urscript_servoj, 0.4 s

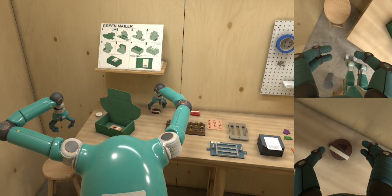R joints 116 57 -82 55 -91 61 -77, 780 -270 863, 47 4 -88, 22 -97 7, 92, tips 0 -55 146, 12 55 147, -12 54 147. L joints 140 106 -91 125 -77 90 -28, 436 340 960, 19 4 -98, 25 -97 1, 51, tips 0 35 132, 12 -33 132, -12 -33 132. Torso joints 348. Base. Camera -920 -23 1863, 88 -9 -47, -11 -99 -2
servoj([2.0227, 0.9914, -1.4314, 0.9629, -1.5964, 1.0711, -1.3423]) # right
rq_move(69) # right
set_thumb([0.000, -0.055, 0.146]) # right
set_index([0.012, 0.055, 0.147]) # right
set_middle([-0.012, 0.054, 0.147]) # right
servoj([2.4498, 1.8534, -1.5890, 2.1765, -1.3396, 1.5681, -0.4911]) # left
rq_move(153) # left
set_thumb([0.000, 0.035, 0.132]) # left
set_index([0.012, -0.033, 0.132]) # left
set_middle([-0.012, -0.033, 0.132]) # left
set_torso([0.348])
set_base([0.000, 0.000, 0.0000])

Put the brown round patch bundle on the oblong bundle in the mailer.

servoj([2.0160, 0.9895, -1.4343, 0.9688, -1.6030, 1.0615, -1.3322]) # right
rq_move(89) # right
set_thumb([0.000, -0.050, 0.146]) # right
set_index([0.012, 0.051, 0.147]) # right
set_middle([-0.012, 0.050, 0.147]) # right
rq_move(152) # left
set_thumb([0.000, 0.034, 0.132]) # left
set_middle([-0.012, -0.033, 0.133]) # left
set_base([0.000, 0.000, 0.0001])
